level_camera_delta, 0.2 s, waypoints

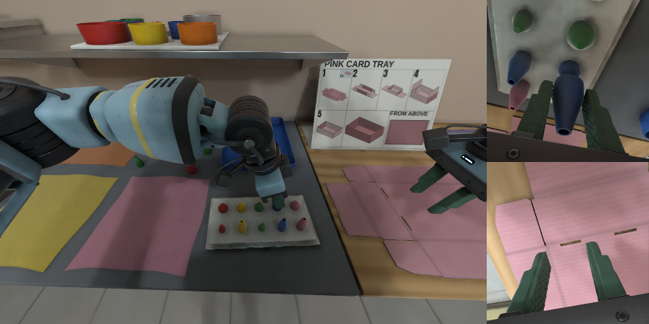R 375 281 185, -1 100 1, 2 -1 100, 38. L 82 328 221, 36 93 2, -6 1 100, 31. Base. Head 2 44. Camera 392, 0 70 72, 100 0 0

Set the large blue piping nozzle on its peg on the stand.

R500500500 L500505500500500500495
